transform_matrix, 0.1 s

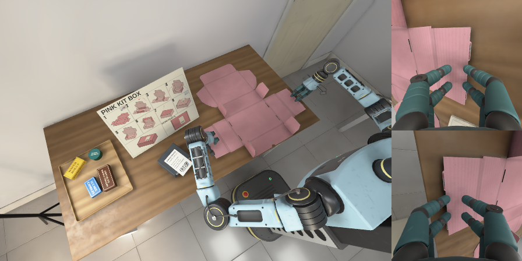R 473 -292 33, 0 42 -91, -1 91 42, 19, tips 19 -19 132, 19 17 131, -19 17 131, -19 -19 132. L 470 301 34, 0 -42 -91, 0 91 -42, 20, tips 18 19 132, 19 -17 131, -19 -16 131, -19 19 132. Base. Camera 225 535 898, 36 -21 -91, -48 -88 1
right matrix: -1.000 -0.008 0.000 0.473 -0.007 0.906 0.423 -0.292 -0.003 0.423 -0.906 0.033; gripper: 0.019; thumb: 0.019 -0.019 0.132; index: 0.019 0.017 0.131; middle: -0.019 0.017 0.131; ring: -0.019 -0.019 0.132
left matrix: -1.000 -0.004 0.002 0.470 -0.004 0.907 -0.422 0.301 0.000 -0.422 -0.907 0.034; gripper: 0.020; thumb: 0.018 0.019 0.132; index: 0.019 -0.017 0.131; middle: -0.019 -0.016 0.131; ring: -0.019 0.019 0.132
base: 0.000 0.000 0.000

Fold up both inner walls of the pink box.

right matrix: -1.000 -0.009 0.000 0.473 -0.008 0.905 0.426 -0.281 -0.004 0.426 -0.905 0.055; gripper: 0.006; thumb: 0.018 -0.017 0.131; ring: -0.019 -0.016 0.131
left matrix: -1.000 -0.002 0.004 0.471 -0.004 0.904 -0.427 0.290 -0.002 -0.427 -0.904 0.055; gripper: 0.007; thumb: 0.018 0.016 0.131; index: 0.019 -0.017 0.132; middle: -0.019 -0.017 0.132; ring: -0.019 0.016 0.131
